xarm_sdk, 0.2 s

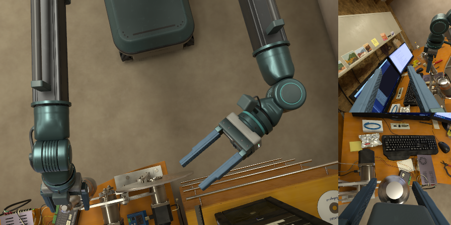R 958 -353 387, 52 -22 -82, -20 -97 14, 71. L 932 -34 581, 44 -90 -1, -81 -39 -44, 51. Camera 878 -74 1207, -12 3 -99, 23 97 0
right.set_servo_cartesian([957.5, -353.4, 386.7, 170.4, -33.2, -6.1])
right.set_gripper_position(757)
left.set_servo_cartesian([932.0, -34.4, 581.0, -91.2, -63.9, -152.7])
left.set_gripper_position(542)

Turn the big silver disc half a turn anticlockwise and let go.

right.set_servo_cartesian([924.0, -345.9, 387.1, 170.4, -33.3, -6.0])
right.set_gripper_position(830)
left.set_servo_cartesian([939.5, -39.4, 602.7, -76.5, -70.8, -166.8])
